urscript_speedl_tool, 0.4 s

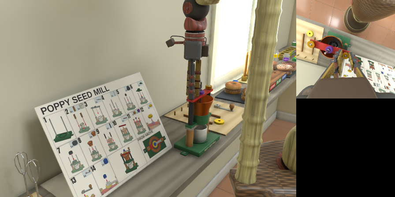R 149 332 915, 1 100 0, -29 0 -96, 22. Base. Camera 564, 0 36 93, 100 1 0

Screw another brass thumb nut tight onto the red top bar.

speedl(in_tool([-0.001, 0.000, 0.000, 0.00, 0.01, 0.56]), a=5)
rq_move(191)
set_base([0.000, 0.000, 0.000])
